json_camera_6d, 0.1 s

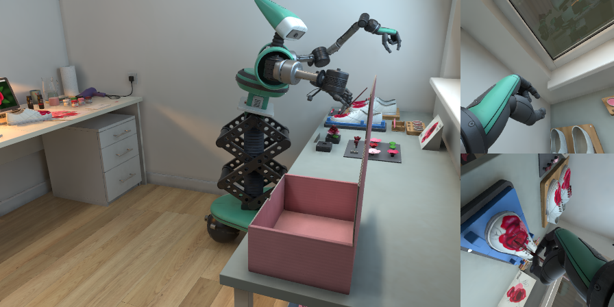R 612 -239 1894, 61 68 -41, 60 -5 80, 0, tips 18 35 107, 19 53 108, 7 44 66, -10 42 59, -22 41 54. L 862 -549 1957, 36 89 28, -92 31 23, 13, tips 15 -27 124, 15 -67 125, 6 -43 74, -10 -40 66, -21 -39 60. Base. Camera 519, -2 -94 -34
{"right": {"position": [0.612, -0.239, 1.894], "rotation": [-0.527, 0.729, 0.437, 0.595, -0.051, 0.802], "gripper": 0.000, "thumb": [0.018, 0.035, 0.107], "index": [0.019, 0.053, 0.108], "middle": [0.007, 0.044, 0.066], "ring": [-0.010, 0.042, 0.059], "little": [-0.022, 0.041, 0.054]}, "left": {"position": [0.862, -0.549, 1.957], "rotation": [-0.114, 0.342, -0.933, -0.925, 0.307, 0.225], "gripper": 0.013, "thumb": [0.015, -0.027, 0.124], "index": [0.015, -0.067, 0.125], "middle": [0.006, -0.043, 0.074], "ring": [-0.010, -0.040, 0.066], "little": [-0.021, -0.039, 0.060]}, "base": [0.000, 0.000, 0.000]}

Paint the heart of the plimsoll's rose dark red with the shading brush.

{"right": {"position": [0.623, -0.239, 1.889], "rotation": [-0.527, 0.727, 0.439, 0.604, -0.043, 0.796], "gripper": 0.000, "thumb": [0.019, 0.038, 0.106], "index": [0.019, 0.049, 0.106], "middle": [0.007, 0.044, 0.067], "ring": [-0.010, 0.042, 0.059], "little": [-0.021, 0.041, 0.053]}, "left": {"position": [0.862, -0.549, 1.957], "rotation": [-0.114, 0.342, -0.933, -0.925, 0.307, 0.225], "gripper": 0.014, "thumb": [0.015, -0.027, 0.124], "index": [0.015, -0.067, 0.126], "middle": [0.006, -0.044, 0.073], "ring": [-0.010, -0.040, 0.066], "little": [-0.022, -0.039, 0.059]}, "base": [0.000, 0.000, 0.000]}
